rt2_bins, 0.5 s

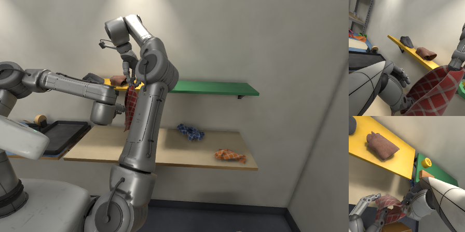R 602 -129 402, -39 -4 -92, 85 -41 -34, 0, tips 18 45 133, 25 58 136, 7 60 135, -11 53 131. L 598 -86 282, 78 -47 -42, -51 -86 0, 36, tips 14 -25 134, 25 -77 135, 6 -77 135, -11 -78 132. Base. Camera -193 -364 622, 91 4 -42, 5 -100 2

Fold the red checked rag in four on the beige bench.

0 128 128 128 128 128 128 255 128 128 128 128 128 128 128 128 128 128 128 128 128 128 126 128 128 128 166 128 128 128 128 128 128 128 128 128 128 128 128 128 128 128
